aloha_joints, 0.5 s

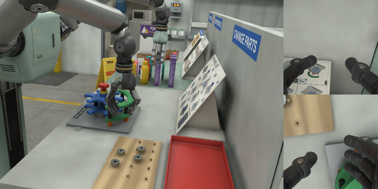R joints 125 30 -122 108 -67 25 -12, 513 -159 118, 0 2 -100, -100 6 0, 39, tips 0 -29 145, 23 27 147, 0 27 147, -23 27 147. L joints 136 33 -139 83 -75 40 39, 589 326 215, 0 -1 -100, 0 100 -1, 41, tips 0 30 145, 23 -102 129, 0 -28 146, -23 -100 131. Torso joints 673. Base. Camera 704 -1021 495, -13 93 -34, 98 16 6
[2.381, 0.568, -2.427, 1.443, -1.315, 0.701, 0.677, 0.32, 0.000, 0.030, 0.145, 0.023, -0.102, 0.129, 0.000, -0.028, 0.146, -0.023, -0.100, 0.131, 2.180, 0.530, -2.127, 1.884, -1.177, 0.430, -0.214, 0.31, 0.000, -0.029, 0.145, 0.023, 0.027, 0.147, 0.000, 0.027, 0.147, -0.023, 0.027, 0.147, 0.673, 0.000, 0.000, 0.000]

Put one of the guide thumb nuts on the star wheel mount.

[2.382, 0.569, -2.427, 1.444, -1.314, 0.700, 0.678, 0.33, 0.000, 0.030, 0.145, 0.023, -0.102, 0.130, 0.000, -0.028, 0.146, -0.023, -0.104, 0.128, 2.144, 0.683, -2.257, 1.816, -1.165, 0.351, -0.911, 0.31, 0.000, -0.029, 0.145, 0.023, 0.027, 0.146, 0.000, 0.028, 0.147, -0.023, 0.027, 0.147, 0.673, 0.000, 0.000, 0.000]
